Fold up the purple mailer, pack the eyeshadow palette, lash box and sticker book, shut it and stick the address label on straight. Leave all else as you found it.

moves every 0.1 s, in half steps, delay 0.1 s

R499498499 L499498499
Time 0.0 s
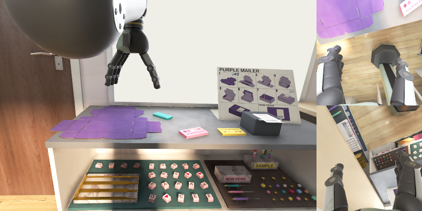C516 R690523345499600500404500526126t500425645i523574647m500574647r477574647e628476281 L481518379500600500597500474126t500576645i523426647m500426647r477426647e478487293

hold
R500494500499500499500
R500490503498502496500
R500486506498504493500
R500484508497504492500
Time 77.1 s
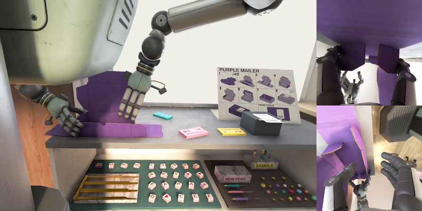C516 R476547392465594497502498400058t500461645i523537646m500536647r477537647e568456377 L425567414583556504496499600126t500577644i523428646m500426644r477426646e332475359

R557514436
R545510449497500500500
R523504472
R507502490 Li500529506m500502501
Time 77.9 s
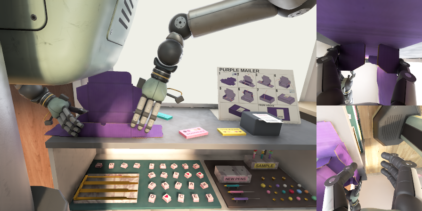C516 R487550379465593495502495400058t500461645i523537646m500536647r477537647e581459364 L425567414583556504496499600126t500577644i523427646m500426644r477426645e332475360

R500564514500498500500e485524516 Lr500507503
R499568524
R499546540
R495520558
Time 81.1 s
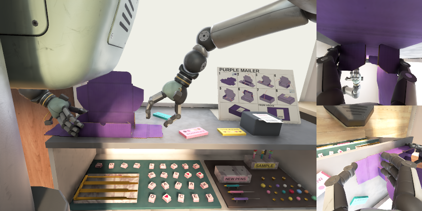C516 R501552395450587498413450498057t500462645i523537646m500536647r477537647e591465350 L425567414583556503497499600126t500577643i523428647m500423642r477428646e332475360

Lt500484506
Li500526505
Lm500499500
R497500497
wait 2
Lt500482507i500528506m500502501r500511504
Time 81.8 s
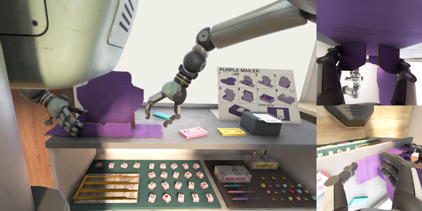C516 R501552395450587498413450497057t500462645i523537646m500536647r477537647e591465350 L425567414583556503497499600126t500577643i523428647m500421642r477428646e332475360

R501498499 Lt500480507i500529505m500503501r500512504
Rt500504500i500497500m500496500r500496500 L500498500503498497500
Rt500505500i500495500m500495500r500495500 L497492500503498491500t500481507
R499510499t500505500m500495500r500495500 L496486499504500487500i500527505m500499500r500510503
R497528497500500506500t500505500i500495500m500494500r500495500 L494482500502500486500t500482506i500526505r500509503
R496546499499500510500t500505500i500495500r500495500 L494484500502500486500r500508503
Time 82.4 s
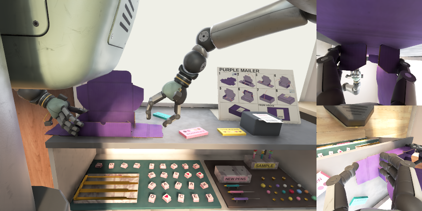C516 R501553395450587498413450497049t500465645i523533647m500532647r477533647e591465350 L424565414586552504496498600126t500578643i523430647m500423643r477429647e331476358

R495560506500502511500t500504499i500498500m500498499r500498499 L494486497502500486500
R489552523502502510500t500511497i500495499m500494498r500494498e484518523 L497486497502500489500r500509503
R486526544500500506500t500501500i500499500m500499500r500499500e474508539 L499492499
R484506556i500499500 L500500500500500500500
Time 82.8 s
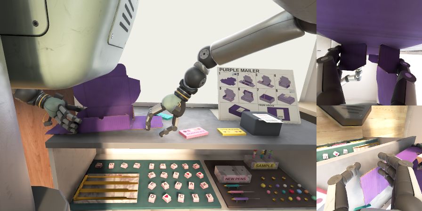C516 R499565398443582498418443498036t500473644i523528646m500526646r477527646e588470354 L423562414590543505496497600126t500578643i523430647m500422642r477429647e330478356

R485500549t500497501m500502501 L501508499499500507500
R487498540501502501500 L504510498499500513500
R493496534502502504500 L506510497500500514500
R495492528500500506500 L507512496500500514500
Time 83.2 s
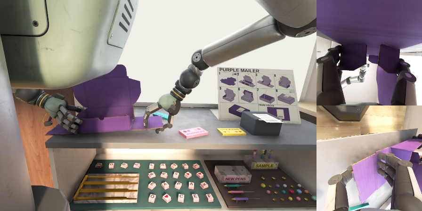C516 R496565408443582498418443498039t500471645i523528646m500528647r477528647e584471359 L424564414588547505496498600126t500578643i523430647m500422642r477429647e330477357

R495484528500500506500 L506514497499500516500
R489468523500500508500 L504512498499500513500
R479448511500500511500
R470438500500500514500
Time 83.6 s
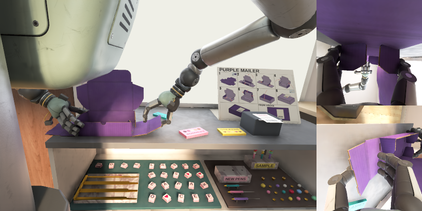C516 R495562414439579498421439498040t500470645i523528646m500528647r477528647e582471361 L425566414583555505496498600126t500579643i523430647m500422642r477428647e332476359

R459438497500500514500
R448446498500500511500
R439456498500500508500t500503499 Lt500473506i500532502m500508504r500517505
R433470495500500506500e478500526
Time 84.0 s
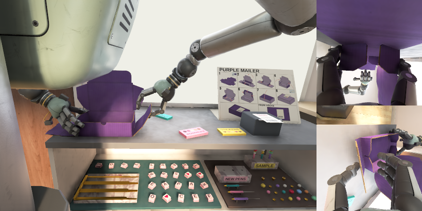C516 R486549414432573499427432498041t500468645i523528646m500528647r477528647e583470361 L425567414583556505496498600126t500579643i523430647m500422642r477429647e332475359

R428482495t500504499e467500538
R428498495 Lt500476506i500527503r500515505
R433514495 Lt500477506i500525503m500500501r500512504
R442524495 Lt500479506i500524503m500499500r500511503
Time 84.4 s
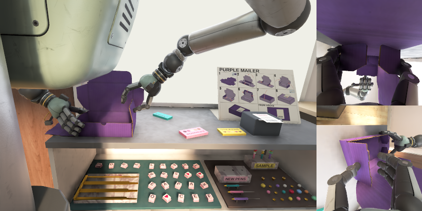C516 R470546414430572499429430498041t500469645i523528646m500528647r477528647e575471369 L424567414583556504496499600126t500577642i523431646m500428646r477429647e332475359

R453532495t500504500 Lt500480506i500522503r500510503
Lt500481506i500521503r500509503
R507496496 Lt500482506i500520504r500507503
R525474499t500498501 Lt500483506m500499500r500507503
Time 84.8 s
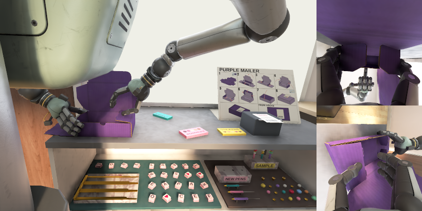C516 R462550414430571498429430498036t500474644i523528646m500528647r477528647e571474372 L424567414583556504495499600126t500577642i523430645m500427646r477428647e332475359

R531466499t500497501 Li500519504r500507503
R524472498t500497501 Lt500484506
Lt500483506i500522504m500499500r500509504
R503496500t500498500 Lt500482506i500523504r500510504
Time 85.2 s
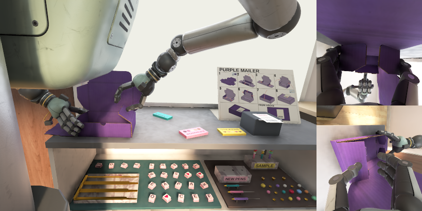C516 R467544414430571499429430498038t500472645i523528646m500528647r477528647e575471369 L425567414583556504496498600126t500577642i523430645m500426645r477427647e332475359

Lt500481506i500524504m500501500r500512504
Lt500480506i500525504m500502501r500513504
Lm500502501
Li500526504
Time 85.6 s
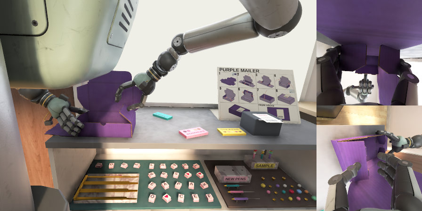C516 R467544414430571499429430498039t500471645i523528646m500528647r477528647e575471369 L425567414583556504496498600126t500577642i523430645m500426645r477427647e332475359

Rt500501500m500499500r500499500 Li500525504r500511503
R515492498500500503500t500505500i500496500m500495500r500495500
R537482499499500504500
R564476502499500507500t500505500i500496500m500495500r500495500 Lm500502500r500509503
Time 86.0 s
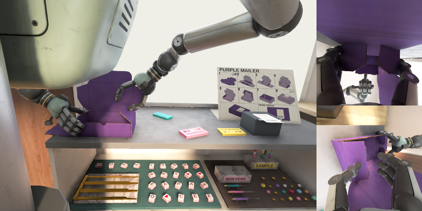C516 R468544414429571498429429498037t500471645i523527646m500526647r477527647e576471368 L425567414583556504496498600126t500577642i523430645m500426646r477428647e332475359

R582476506499500510500t500505500i500496500m500495500r500495500e541482456
R594494514500500511500t500505500i500496500r500495500e537486458
R593516521500498511500i500496500r500497500 Lt500481506i500522504
R576544524502498513500t500504499i500499500m500498499
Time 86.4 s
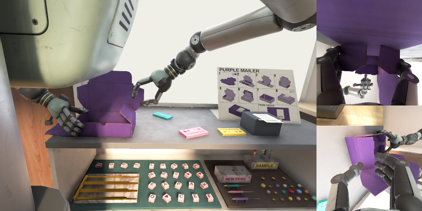C516 R485540415425566499434425498025t500477645i523522646m500520647r477521647e585467359 L425567414583556504496498600126t500577642i523430645m500427646r477428647e332475359

R552562524505500513500t500501500m500499500 Lt500482505r500508503
R523566516506500511500i500498500
R502556510507500507500 Li500521503r500508503
R493532504 Lt500483505i500520503r500508503
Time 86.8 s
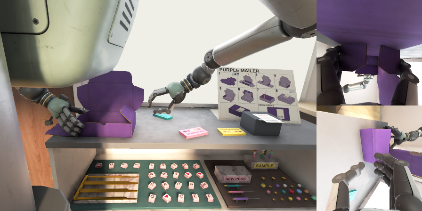C516 R497552420419559499441419495021t500480645i523521646m500519647r477519647e585473357 L425567414583556504496498600126t500577642i523430645m500427645r477428646e332475359

R497510500501502501500
R499500499 Lt500484506i500519504r500507503
Li500518504
Lt500485506m500500501
